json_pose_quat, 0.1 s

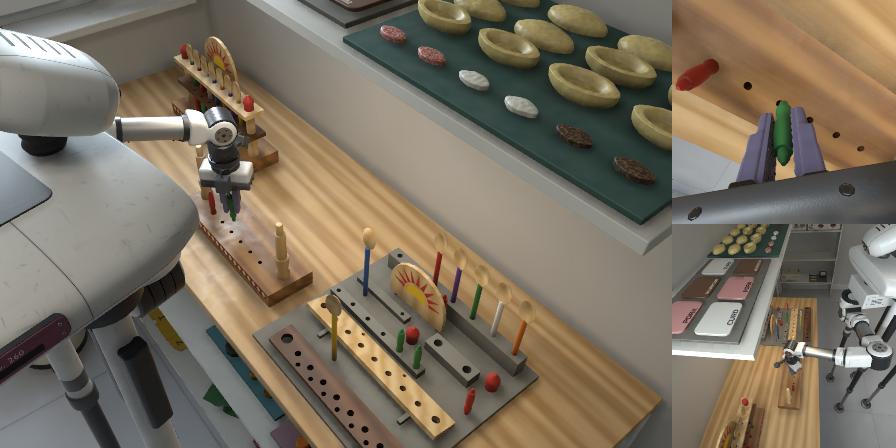R 600 215 114, 0 -1 -100, 54 -84 1, 14. Base. Camera -81 -675 1101, 55 47 -69, 65 -76 0
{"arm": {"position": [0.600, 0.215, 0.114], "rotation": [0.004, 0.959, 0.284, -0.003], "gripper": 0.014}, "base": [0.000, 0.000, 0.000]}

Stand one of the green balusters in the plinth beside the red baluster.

{"arm": {"position": [0.597, 0.247, 0.102], "rotation": [0.003, 0.959, 0.284, -0.002], "gripper": 0.000}}
